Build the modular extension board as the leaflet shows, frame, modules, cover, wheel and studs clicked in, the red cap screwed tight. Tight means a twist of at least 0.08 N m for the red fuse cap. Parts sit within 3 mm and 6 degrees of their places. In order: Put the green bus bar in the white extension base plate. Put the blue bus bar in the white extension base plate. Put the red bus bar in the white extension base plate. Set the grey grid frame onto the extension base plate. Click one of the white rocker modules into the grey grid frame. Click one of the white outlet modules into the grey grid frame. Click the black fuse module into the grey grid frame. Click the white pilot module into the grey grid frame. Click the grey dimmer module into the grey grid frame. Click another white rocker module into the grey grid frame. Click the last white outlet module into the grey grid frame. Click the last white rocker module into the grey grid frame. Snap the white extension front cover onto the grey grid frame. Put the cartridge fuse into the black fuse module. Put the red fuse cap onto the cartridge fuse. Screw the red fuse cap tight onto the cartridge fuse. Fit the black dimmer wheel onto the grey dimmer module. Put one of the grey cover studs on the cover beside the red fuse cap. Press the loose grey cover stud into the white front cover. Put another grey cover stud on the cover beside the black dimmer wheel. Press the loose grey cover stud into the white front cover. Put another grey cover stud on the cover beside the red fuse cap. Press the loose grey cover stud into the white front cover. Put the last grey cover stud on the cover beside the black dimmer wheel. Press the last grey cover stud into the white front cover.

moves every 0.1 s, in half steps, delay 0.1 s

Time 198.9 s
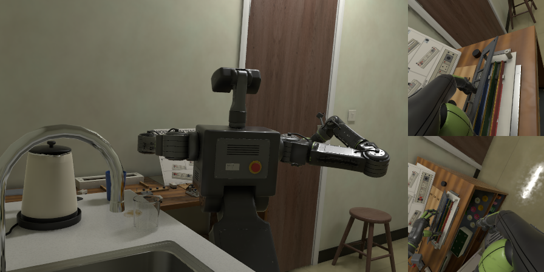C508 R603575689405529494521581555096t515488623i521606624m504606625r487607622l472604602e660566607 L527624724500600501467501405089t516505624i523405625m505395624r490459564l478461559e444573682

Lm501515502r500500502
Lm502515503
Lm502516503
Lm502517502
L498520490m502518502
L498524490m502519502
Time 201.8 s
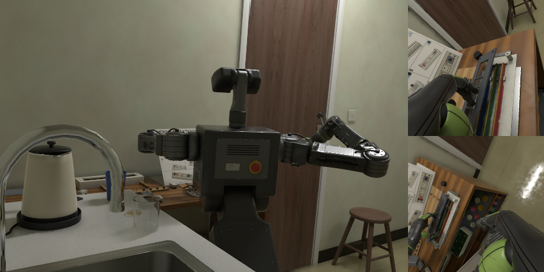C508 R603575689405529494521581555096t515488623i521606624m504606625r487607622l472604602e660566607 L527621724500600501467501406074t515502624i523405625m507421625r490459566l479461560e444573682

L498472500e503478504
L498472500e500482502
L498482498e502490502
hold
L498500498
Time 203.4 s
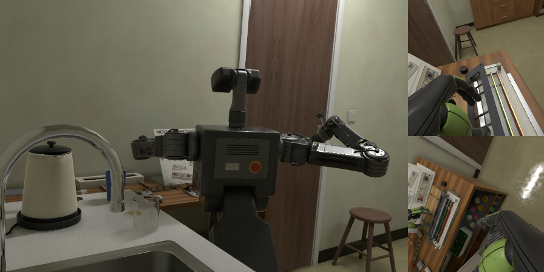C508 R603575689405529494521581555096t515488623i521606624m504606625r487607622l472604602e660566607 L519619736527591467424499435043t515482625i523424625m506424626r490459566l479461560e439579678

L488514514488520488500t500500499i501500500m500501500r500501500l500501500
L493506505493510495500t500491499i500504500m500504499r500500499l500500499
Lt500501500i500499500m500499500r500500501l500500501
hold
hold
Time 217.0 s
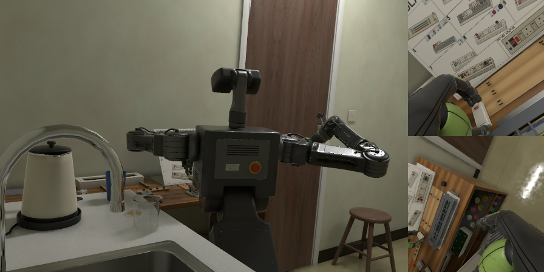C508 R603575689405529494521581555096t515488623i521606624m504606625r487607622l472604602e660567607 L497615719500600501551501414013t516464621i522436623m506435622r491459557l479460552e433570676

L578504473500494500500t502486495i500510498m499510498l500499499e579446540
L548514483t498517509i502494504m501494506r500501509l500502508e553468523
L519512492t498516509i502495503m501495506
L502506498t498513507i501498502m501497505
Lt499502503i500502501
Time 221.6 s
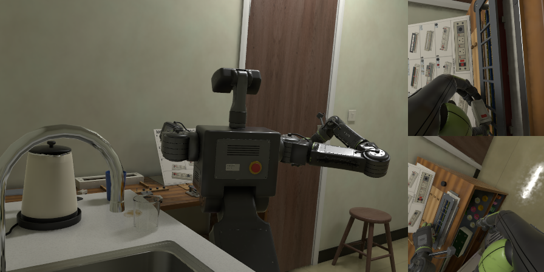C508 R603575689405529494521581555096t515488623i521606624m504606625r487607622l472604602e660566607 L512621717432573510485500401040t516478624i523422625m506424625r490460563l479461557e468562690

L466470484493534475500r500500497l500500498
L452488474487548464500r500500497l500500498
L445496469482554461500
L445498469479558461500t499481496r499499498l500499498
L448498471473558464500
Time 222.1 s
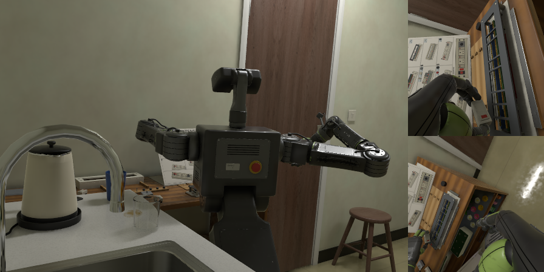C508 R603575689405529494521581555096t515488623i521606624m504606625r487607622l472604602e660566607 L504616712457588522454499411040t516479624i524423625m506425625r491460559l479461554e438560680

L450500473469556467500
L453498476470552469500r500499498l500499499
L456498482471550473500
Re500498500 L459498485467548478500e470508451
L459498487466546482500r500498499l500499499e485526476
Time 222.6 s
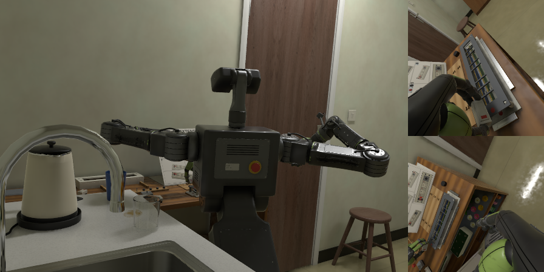C508 R603575689405529494521581555096t515488623i521606624m504606625r487607622l472604602e660566607 L493617704492599510417499444040t515479624i524423625m506425625r490459557l478459552e410560652

Re501506504 L458500483463548485500e500528500
L456502482459554485500
L456502482455558490500
R498498500 L458502479454558494500
L461510479453556501500
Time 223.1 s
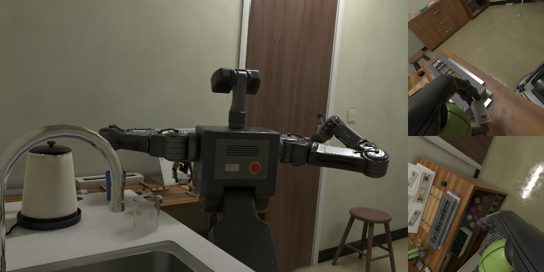C508 R603575689405529494521581555096t515488623i521606624m504606625r487607622l472604602e660567607 L482617699503597476401500488040t515479624i524423625m506425625r490457556l478458551e410566653

L463526478456554506500e553512567
L470540483465544507500e549512556
L484546491481524506500e533516535
L493540495e515516514
L498522498e505508503
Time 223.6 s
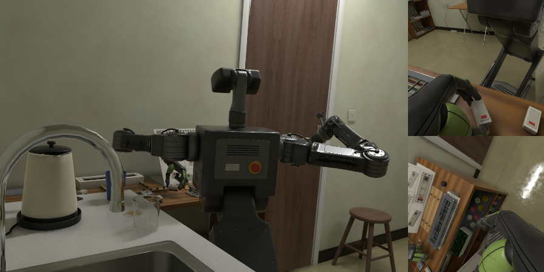C508 R603575689405529494521581555096t515488623i521606624m504606625r487607622l472604602e660567607 L473624693486584449404501528040t515479624i524423625m506425625r490457556l478458551e421570666

L498506498500500500500
hold
hold
L498500500498500500500
L496502503498500498500
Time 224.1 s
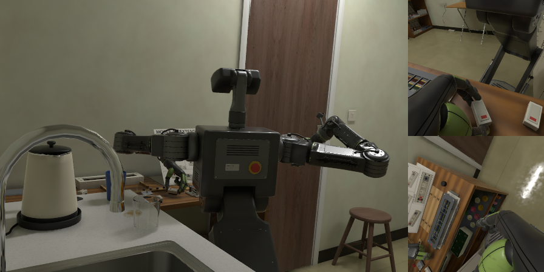C508 R603575689405529494521581555096t515488623i521606624m504606625r487607622l472604602e660567607 L473627693485584448404500529040t515479624i524423625m506425625r490457556l478458551e422572666

L496508501
L498512500
L498510500
hold
hold
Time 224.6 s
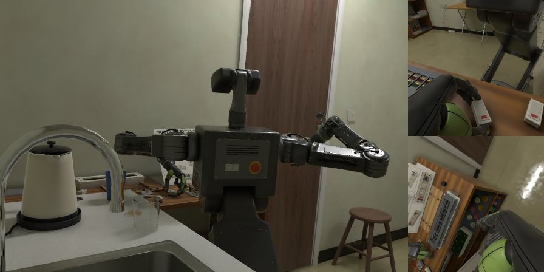C508 R603575689405529494521581555096t515488623i521606624m504606625r487607622l472604602e660567607 L473629693485584447404501529040t515479624i524423625m506425625r490457556l478458551e422573667

hold
L500500498
hold
hold
L498500500
hold
hold
L498500498
L498502498
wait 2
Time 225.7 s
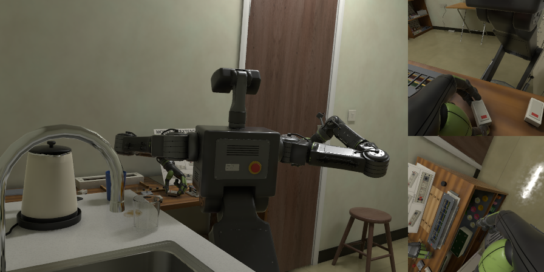C508 R603575689405529494521581555096t515488623i521606624m504606625r487607622l472604602e660567607 L473630693485584447404501529040t515479624i524423625m506425625r490457556l478458551e422573667

Lt499481495i499505499m501514496
hold
hold
hold
L500500498
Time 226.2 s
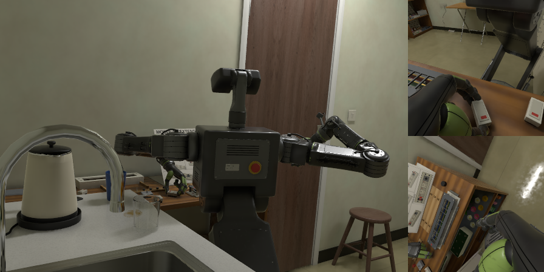C508 R603575689405529494521581555096t515488623i521606624m504606625r487607622l472604602e660567607 L473630693485584447404501529040t514479624i523424625m507424625r490457556l478458551e422573667

hold
hold
L498500500t500485497i499503500m500510498
Lt500495499i500501500m500504499
Lt500501500i500499500m500499500
Lt500503500i500497500m500497500
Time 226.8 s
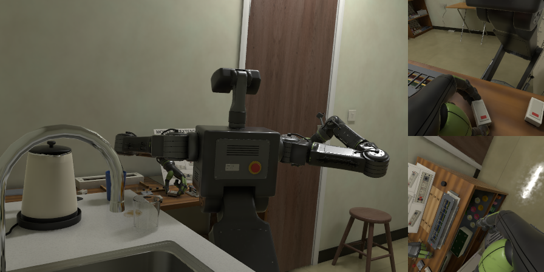C508 R603575689405529494521581555096t515488623i521606624m504606625r487607622l472604602e660567607 L473630693485584447404501529040t514479624i523423625m507424626r490457556l478458551e423573667

Lt500505500i500495500m500495500
Lt500510500i500492500m499493500r500502504l501502502
Lt501508500i500496500m499495500l500501503
Lt501505500i500499500m499498500r500502507l501502506
Ll500501503
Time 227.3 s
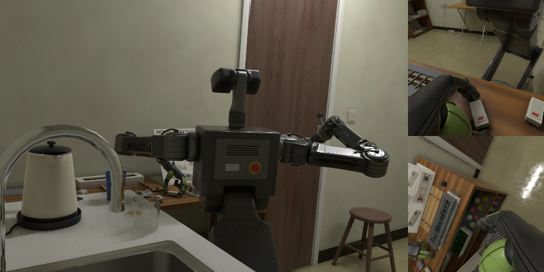C508 R603575689405529494521581555096t515488623i521606624m504606625r487607622l472604602e660567607 L473630693485584447404501529057t514488624i523416625m507417625r490459558l478459553e423574667

Lr500500504
L498496498r500500502l501501503
L498482498r500500502l501501503
L498466498r500500502
L498460500
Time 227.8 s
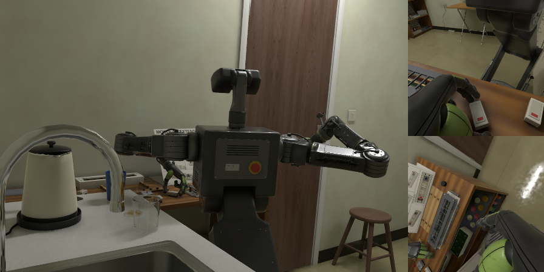C508 R603575689405529494521581555096t515488623i521606624m504606625r487607622l472604602e660567607 L473629693485584447404501529058t515490624i523417625m506417625r490459564l479461558e422573667

L498466500l500500501
L500480500
hold
hold
L498500498
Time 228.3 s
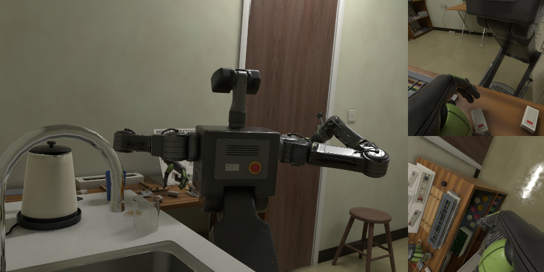C508 R603575689405529494521581555096t515488623i521606624m504606625r487607622l472604602e660567607 L473622693485584447404501529058t515490624i523417625m506417625r490459566l479461559e421570666

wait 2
L489498498509498496500
L479496496523496494500e464486462
L466494492541492488500e442482431
L459494489554490486500e432482407
L457494488556490485500
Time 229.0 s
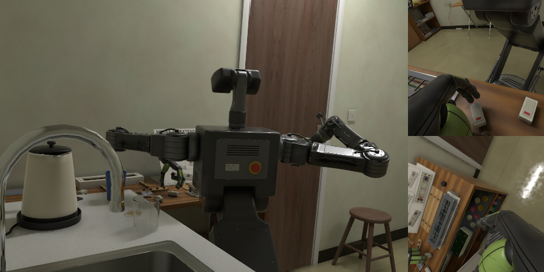C508 R603575689405529494521581555096t515488623i521606624m504606625r487607622l472604602e660567607 L468622693492594466403501525058t515490624i523417625m506417625r490459566l479461559e415568659

L463496489549492489500
L475496495533494492500
L487498498518496497500
L494500501508498499500
hold
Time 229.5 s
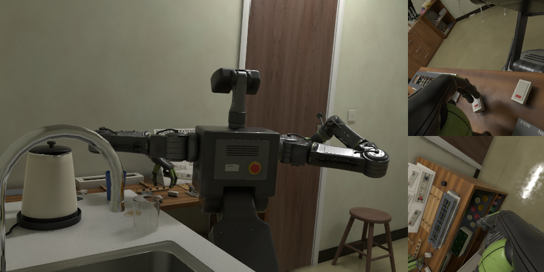C508 R603575689405529494521581555096t515488623i521606624m504606625r487607622l472604602e660567607 L461621692500600498402500520058t515490624i523417625m506417625r490459566l479461559e403567638

hold
hold
L526490499500506500500
L551484499502510500500
L557496500502510500500
L545512500500506500500
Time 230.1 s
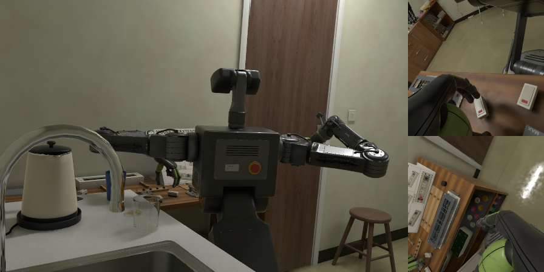C508 R602575689405529494521581555096t515488623i521606624m504606625r487607622l472604602e660567608 L467620692500600499403500523057t515490624i523417625m506417625r490459566l479461559e404567640

L524514500500504498500
hold
hold
L498498498
L500500498
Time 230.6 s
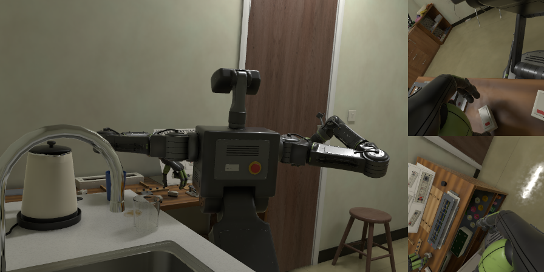C508 R603575689405529494521581555096t515488623i521606624m504606625r487607622l472604602e660567608 L473622692501600500404501526057t515490624i523417625m506417625r490459566l479461559e406568644

L498514500500504502500
L496530503500508502500
L498534502500508500500e506506511
L498528502
L498514500
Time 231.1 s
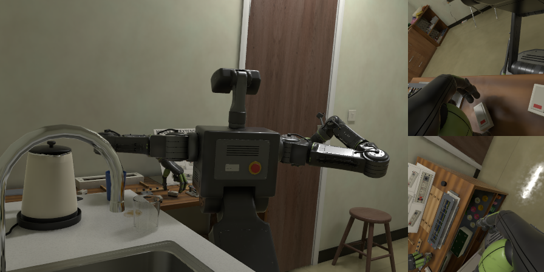C508 R603575689405529494521581555096t515488623i521606624m504606625r487607622l472604602e660567607 L473627692500600499405500530057t515490624i523417625m506417625r490459566l479461559e407570645

hold
hold
hold
Lt500494500i501505500m500505500
hold
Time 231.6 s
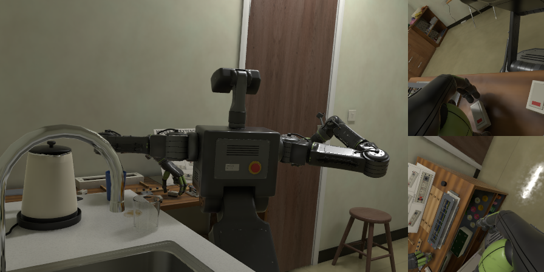C508 R603575689405529494521581555096t515488623i521606624m504606625r487607622l472604602e660567607 L473629692500600500405500531057t515490624i523417625m506417625r490459566l479461559e407570646

Li500505500m500505500
Lt500496500i500505500m500505500
Lt500496500i500505500m500505500
Lm500505500
Lt500501500i500501500m500506499
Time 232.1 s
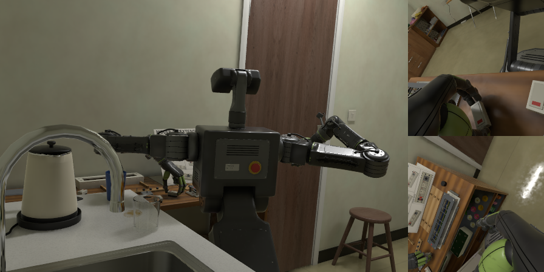C508 R603575689405529494521581555096t515488623i521606624m504606625r487607622l472604602e660567607 L473629692500600500405500531043t515483624i524425625m506425626r490459566l479461559e407570646

Lt501487498i499505499m500506498r500500499l500499499
Lt502471493i498512498m500512496r500500497l500500498
Lt504459487i498518496m499517494l501500497
L500496500t503462487r500500497l501500497
L500476500t503461486i498521495m499520493r500500497
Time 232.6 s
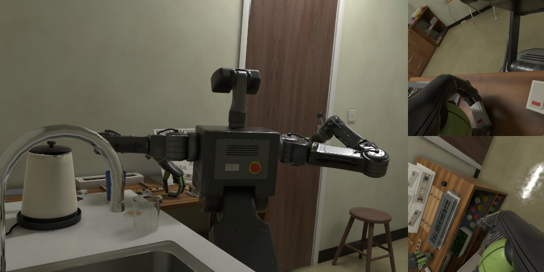C508 R603575689405529494521581555096t515488623i521606624m504606625r487607622l472604602e660567607 L473629692500600500405500531039t516480624i523426625m506426625r490459563l479461557e407570646

L502454502500502500500l501500498
L516438511500508500500r500500497l500500498
L539436521500520500500
L566456539500534500500r500500497l500500498
L591482550500544500500e582492613
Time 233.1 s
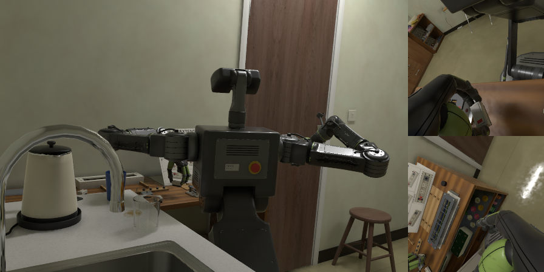C508 R602575689405529494521581555096t515488623i521606624m504606625r487607622l472604602e660567607 L478616696500600500408500540038t515480624i523426625m506427625r491459559l479461554e409566651

L602496554500550500500r499499498l500499498e603498617
L602498554500552500500e618498608
L597498551500550500500e623500591
L588500547502544500500r500499499l500499499e619498571
L563510533502532500500
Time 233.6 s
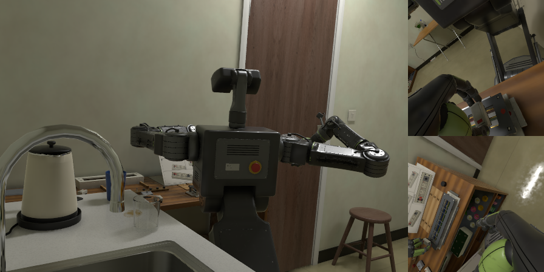C508 R603575689405529494521581555096t515488623i521606624m504606625r487607622l472604602e660566607 L505615710500600499436501577038t515480624i523426625m506427625r490459557l479460552e437566679

L534518518502518500500
L511514506r500499499l500499499
L502504500502502500500
hold
hold
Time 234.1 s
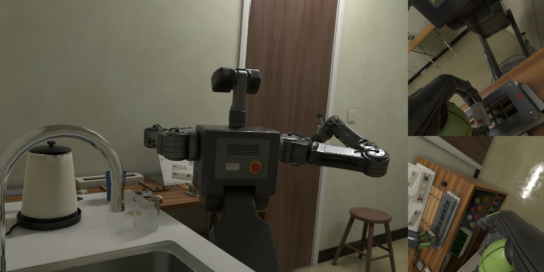C508 R603575689405529494521581555096t515488623i521606624m504606625r487607622l472604602e660566607 L512618714500600500446500584038t515480624i523426625m506427625r490457556l478458551e450567685

hold
L498500498
L496502499500502500500
L496504499
L498508498
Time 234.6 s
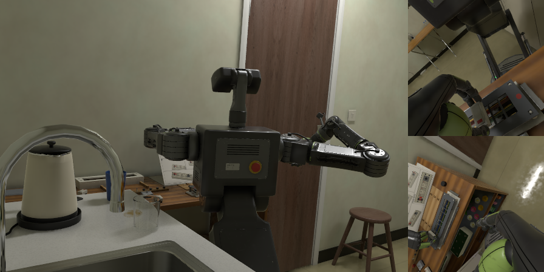C508 R603575689405529494521581555096t515488623i521606624m504606625r487607622l472604602e660566607 L512618714500600500446500584038t515480624i523426625m506427625r490457556l478458550e450567685

L498516498
L498524498
L500526498
L500530498
hold
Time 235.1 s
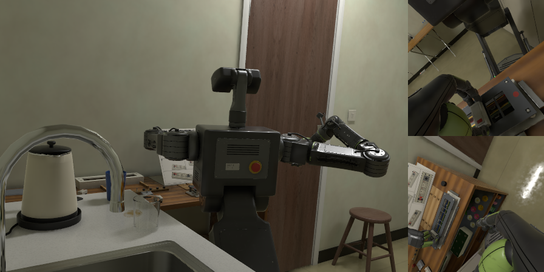C508 R603575689405529494521581555096t515488623i521606624m504606625r487607622l472604602e660566607 L512622714500600501446500584038t515480624i523426625m506427625r490457556l478458550e450569685

L498518500
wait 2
L498510500t502479495i499510498m500510497
L498502500t501500500i500501500m500501500
L498500500t500502500i500498500m500498500
L496494501t500504500i500496500m500496500
L494474501t500510500i500490500m500490500r500501502l500501501e498478502
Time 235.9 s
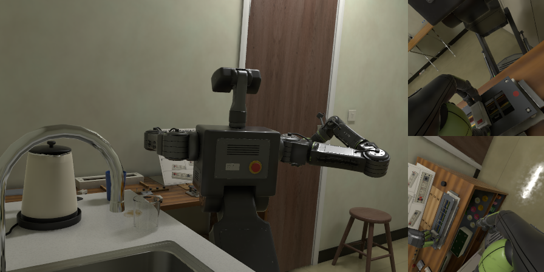C508 R603575689405529494521581555096t515488623i521606624m504606625r487607622l472604602e660566607 L512623714500600500447500585042t515483624i523425625m506426625r490457556l478458550e450570685

L486454501500502500500i500489500m500489500r500503503l501502505
L449458501500508500500t500505500i500494500m500495500r500502506l500501504
L409476505500514500500i501500500r500501504l501502504
L385492505500516500500t500498500r500500503l501501504e447490475
L380498500500516500500i500502500r500500502l501501504e444494470
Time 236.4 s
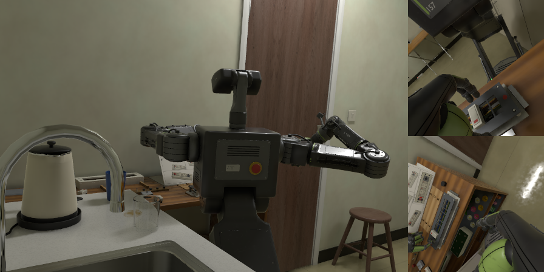C508 R603575689405529494521581555096t515488623i521606624m504606625r487607622l472604602e660567608 L502615715500600500451500587060t515491624i523415625m506416625r490460561l478460555e445565683

L381498485500516500500r500500502l500500504e438496465
L385500473498514500500r500500502l500500502e433486458
L390500455498512502500r500500502e431474448
L396498444500510502500r500500502e427480438
L402498431500506500500r500500502e425490426
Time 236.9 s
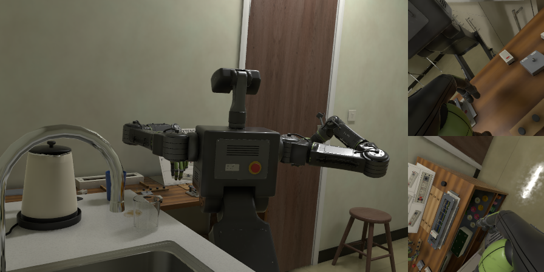C508 R603575689405529494521581555096t515488623i521606624m504606625r487607622l472604602e660567607 L471615709500600500463500593057t515489624i523417625m506417625r490460564l479461559e427562672

L408498422498504500500e430480419
L413500416498504500500e435482412
L415498416e440494405
L415500414498502500500e448504404
L417502416498504500500e455506401
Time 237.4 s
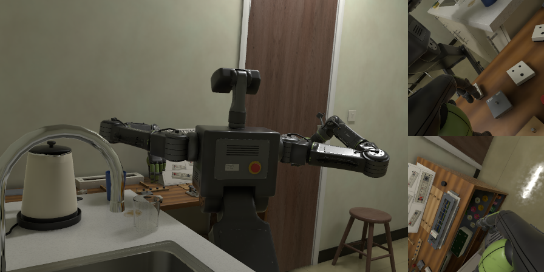C508 R603575689405529494521581555096t515488623i521606624m504606625r487607622l472604602e660567607 L447615689501600501468500595057t515489624i523417625m506417625r490460566l479461559e409558649

L420508419e466504407
L430516428
L455528454
L480536481498502500500
L494528499
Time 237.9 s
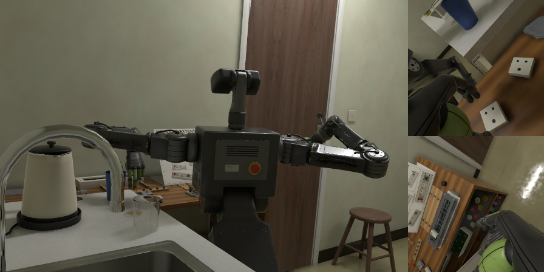C508 R602574688405529494521581555096t515488623i521606624m504606625r487607622l472604602e660567608 L428618669501600500469500595057t515489624i523417625m506417625r490460566l479461559e400561626

hold
hold
hold
L500498500
hold
hold
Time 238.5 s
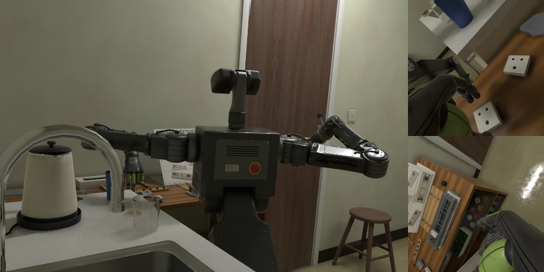C508 R603575689405529494521581555096t515488623i521606624m504606625r487607622l472604602e660567608 L427622668501600500470501595057t515489624i523417625m506417625r490460566l479461559e400562626

L502500502
hold
L500498502
hold
hold
L500516502
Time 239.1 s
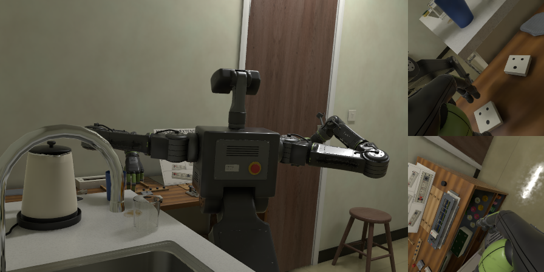C508 R603575689405529494521581555096t515488623i521606624m504606625r487607622l472604602e660567608 L428622668501600500470501595057t515489624i523417625m506417625r490460566l479461559e400562627

L500530502500498502500
L500532500
L500526500
L500514500
hold
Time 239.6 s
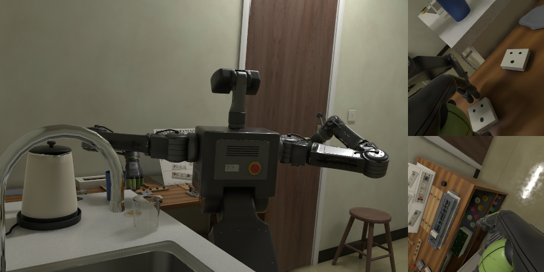C508 R603575689405529494521581555096t515488623i521606624m504606625r487607622l472604602e660567608 L428628669500600500469500595057t515489624i523417625m506417625r490460566l479461559e400563628

L498500500
hold
Lt500495500i500505500m500505500
hold
Li500505500m500505500
Lt500496500i500505500m501505500
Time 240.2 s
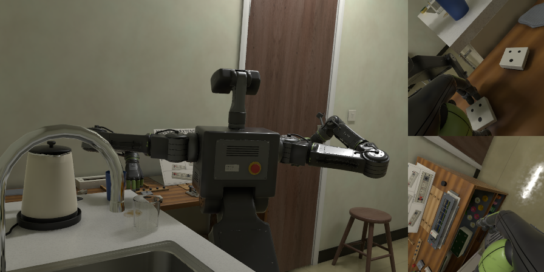C508 R603575689405529494521581555096t515488623i521606624m504606625r487607622l472604602e660567608 L428629668500600500469500595049t515486624i523421625m506421625r490460566l479461559e400564628

Lt500496500i500505500m501505500
Li500505500m500505500
Lt500501500i500505500m500505500
Lt500493499i500503499m500503499
Lt501477495i499509498m500509497r500499498l500499498
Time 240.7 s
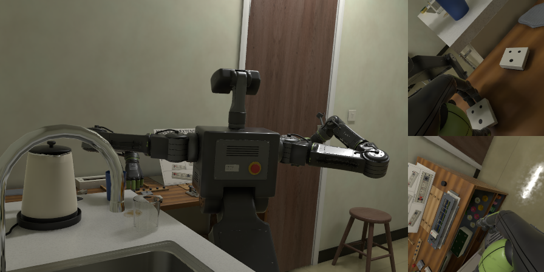C508 R603575689405529494521581555096t515488623i521606624m504606625r487607622l472604602e660567608 L428629668500600500469500595043t515485625i523427626m506427626r490460566l479461559e400564628

Lt503462488i499515496m499515494r500500497l501500497
L500494502t504460486i498518495m499517493
L500472502t504461486i498520495m499520493r500500497l501499497
L502446502r500500497l501500498
L513422506l500500498
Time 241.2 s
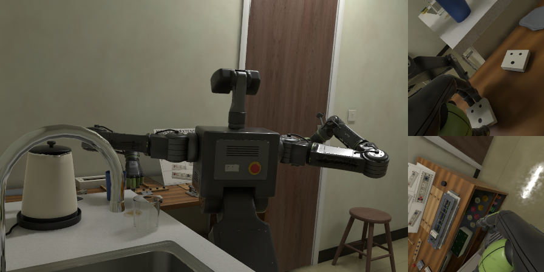C508 R602575689405529494521581555096t515488623i521606624m504606625r487607622l472604602e660567608 L428625669500600500469500595038t515480624i523427625m506427625r490460562l479460556e400563627

L532418516500498500500i498521494r500500497l500500498e506472521
L566444539500494500500
L600478555500492500500r500499497l500499498
L616498564500490500500
L618502565500490498500e545494599
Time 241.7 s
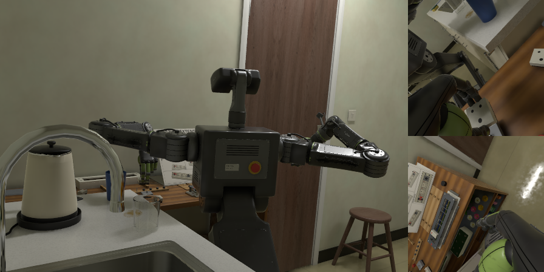C508 R603575689405529494521581555096t515488623i521606624m504606625r487607622l472604602e660567607 L444611678499600500465499594038t515480624i523427625m506427625r490459558l479460553e403558637

L618500564500490498500r499499498l500499499e552488596
L617500562500490498500e560492593
L615500562502490500500e567500589
L616500564502490498500e575500584
L618500564502490498500r500498499l500499499e582500578
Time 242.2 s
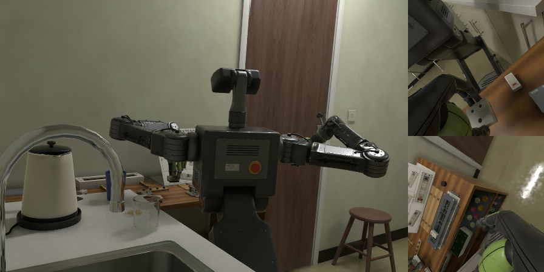C508 R603575689405529494521581555096t515488623i521606624m504606625r487607622l472604602e660567607 L475611695499600500457500590038t515480624i523427625m506427625r490458556l478459552e418556663

L618500564502490500500e591502575
L615500562502490500500e598506569
L615500562502490498500e605506562
L613502560502490498500e609504551
L604510556502490498500
